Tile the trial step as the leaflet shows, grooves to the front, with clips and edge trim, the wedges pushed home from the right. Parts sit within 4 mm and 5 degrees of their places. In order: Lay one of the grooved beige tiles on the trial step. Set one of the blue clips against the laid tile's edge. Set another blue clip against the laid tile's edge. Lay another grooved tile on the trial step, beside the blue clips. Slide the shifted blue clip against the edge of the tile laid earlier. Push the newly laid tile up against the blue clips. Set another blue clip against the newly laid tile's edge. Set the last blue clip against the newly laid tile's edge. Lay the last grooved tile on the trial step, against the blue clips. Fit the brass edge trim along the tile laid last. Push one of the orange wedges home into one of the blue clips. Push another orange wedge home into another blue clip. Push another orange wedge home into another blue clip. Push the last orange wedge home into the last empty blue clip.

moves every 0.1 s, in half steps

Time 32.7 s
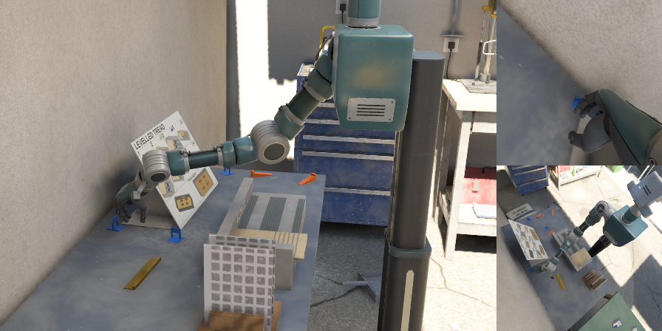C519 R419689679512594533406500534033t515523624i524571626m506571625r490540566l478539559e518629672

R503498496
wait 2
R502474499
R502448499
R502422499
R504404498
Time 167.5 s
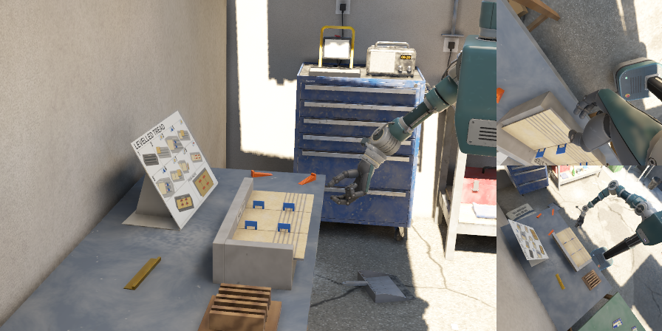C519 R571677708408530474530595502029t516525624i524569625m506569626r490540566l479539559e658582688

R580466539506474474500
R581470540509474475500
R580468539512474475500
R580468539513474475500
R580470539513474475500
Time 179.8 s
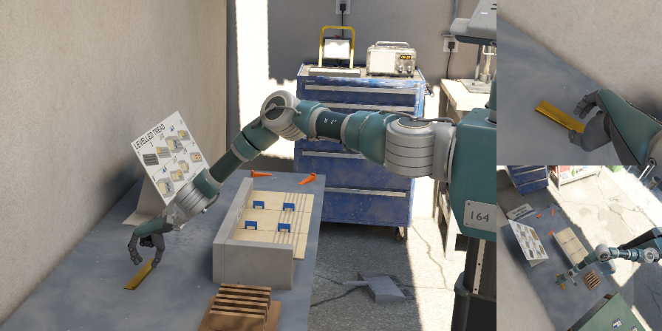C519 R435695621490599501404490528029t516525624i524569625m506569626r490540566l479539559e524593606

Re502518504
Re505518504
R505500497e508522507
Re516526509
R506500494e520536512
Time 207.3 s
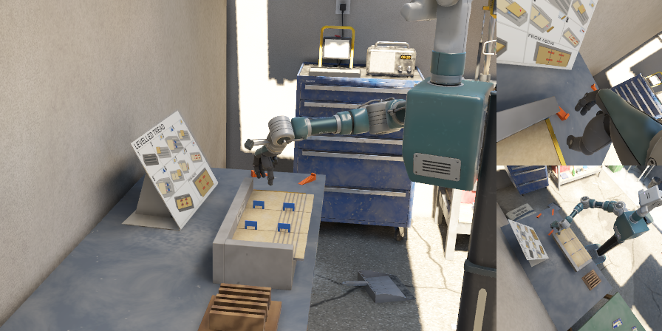C519 R516679738509599510460494592048t515515624i524578625m507578625r490540566l479539560e606623720

R485548549495534496500
R483552544496532497500e442506472
R485544531499526498500e447500474
R490530519499518498500e460496481
R497516506
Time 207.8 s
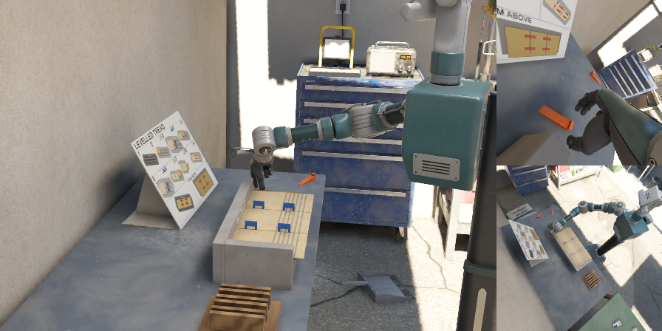C519 R512690748514599504483499599048t515515624i524578625m507578625r490540566l479539560e593624714

hold
hold
hold
hold
hold
R502516499503500501500t500506500i500495501m500495500
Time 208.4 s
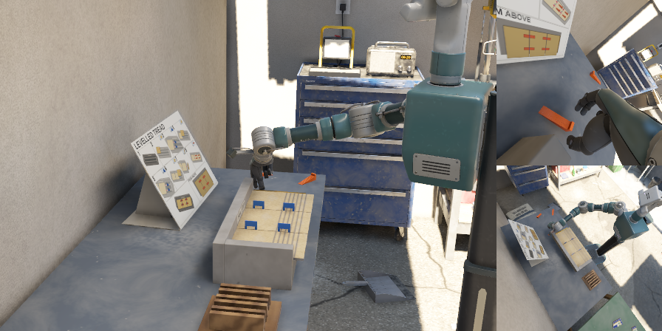C519 R512690748514599504483498598048t515515624i524578625m507578625r490540566l479539560e592624714

R503532501504498503500
R503538501t500506500i500495500m500495500e493508490
R502534499t500505500i500493500m500495500e486500491
R502524499t500504500i500494500m500495500
R502512499t500504500i500494500m500495500
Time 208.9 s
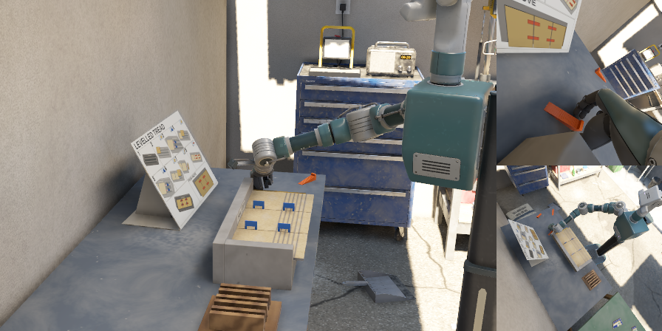C519 R512699749513599506482497598030t515524625i524568626m506569625r490540566l479539560e591625712

R501504497t500505500i500493500m500495500
Rt500505500i500494500m500495500
Rt500505500i499494500m500495500
Rt500505500i499493500m500495500
Rt500502500i500495500m500494500
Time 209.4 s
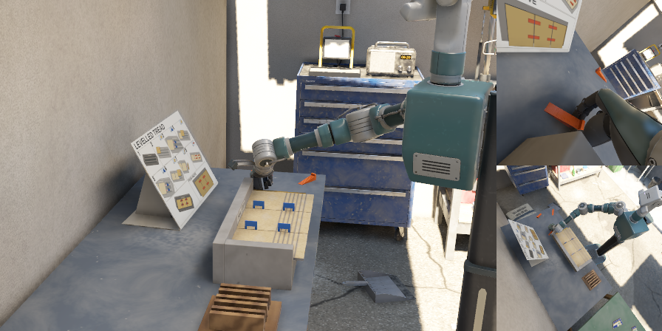C519 R512700749513599506482497598017t515529625i524560626m506562626r490540566l479539560e591626711

Rt500500499i500499499m500494499
Rt501510497i499494498m500497498l500500499
Rt502520494i498491497m499495497r500500497l501500498
Rt503526492i498488496m499492496l501501497
Rt503524492r500500497
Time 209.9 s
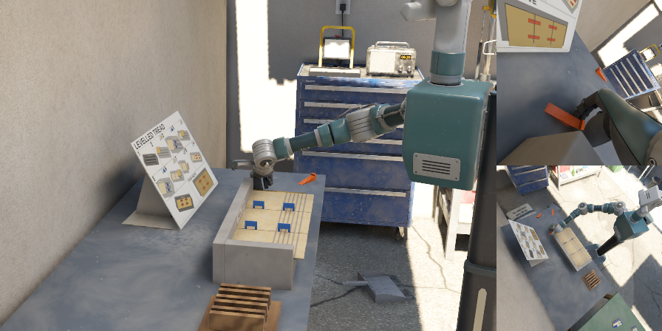C519 R512700749513599506482497598014t515531624i524559626m506560625r490540563l479539557e591626711

Rr500500497l501500497
Rm500491495r500500497l500500498
R502498499r500500497l500500498
R502496499t503522492r500500497l500501498
hold
Rr500501498l500501498
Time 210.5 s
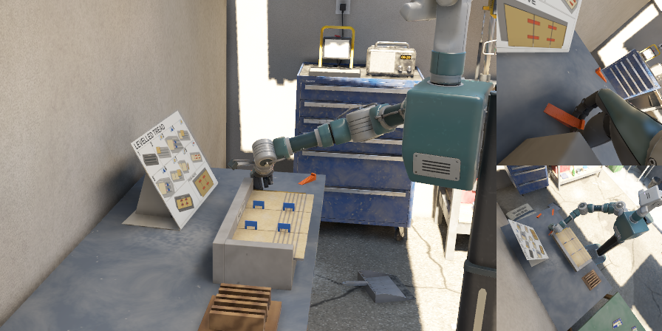C519 R512700749513599505482497598014t515531624i524559626m507561625r490540558l479540553e591626712

hold
hold
R503480496i497487495r500501499l500501499
R503460496
R501432493500498500500
R499414485500496500500m499491496r499501499
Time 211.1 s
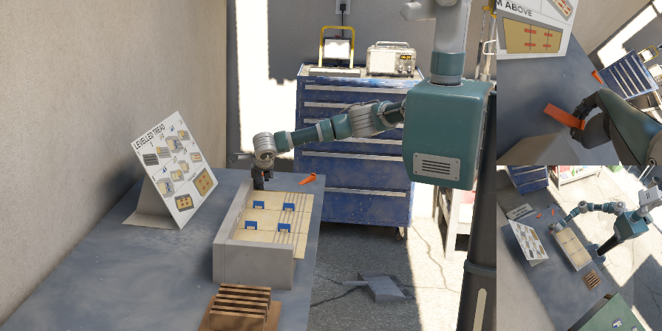C519 R513694749512599506482497598014t515531624i524559626m507560625r490541557l478542551e593622714

R499402478500492500500
R500402466500488500500
R499410448500482500500
R499428428500476500500
R499458410500470500500
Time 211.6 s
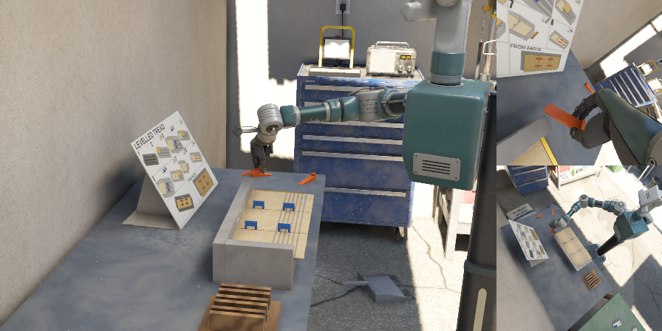C519 R512670739511599507470496595014t515531624i523559626m507560625r490542556l478542551e598613721

R498482399499466498500
R496496395499464498500
R496500395500464500500
R497502394498464501500
R497502394498464501500
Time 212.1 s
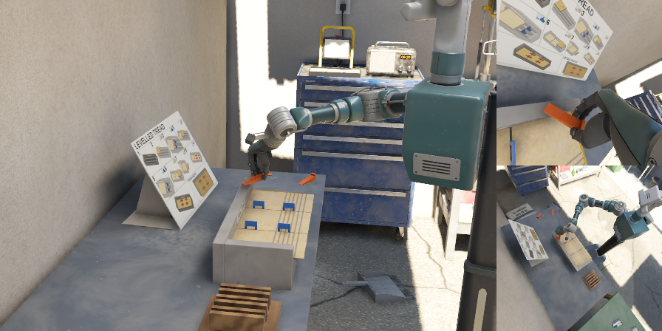C519 R511666710508599511439496579014t515531624i523559626m507560625r490542556l478542551e599613721

R498506396498464501500e487518489
R496510395500464500500
R496512395500464500500
R497514397498466501500
R500528407498468501500
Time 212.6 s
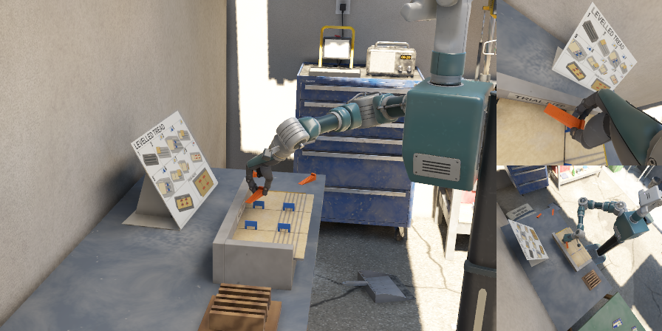C519 R510669682503599513416496555014t515531624i523559626m507560625r490542556l478542551e593617717

R499540423498474501500
R499544453500484500500
R499538478
R501522493500498500500
R501506497
